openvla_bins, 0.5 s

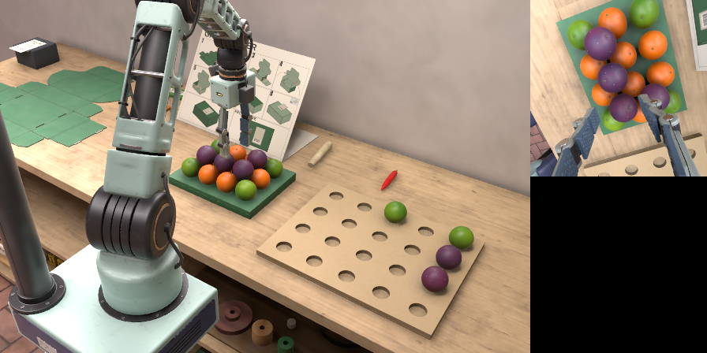R -74 -81 1351, 0 83 56, 63 -44 65, 62. Base. Camera 842, 0 -83 -56

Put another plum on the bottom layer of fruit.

189 155 85 127 186 168 124 128 128 128
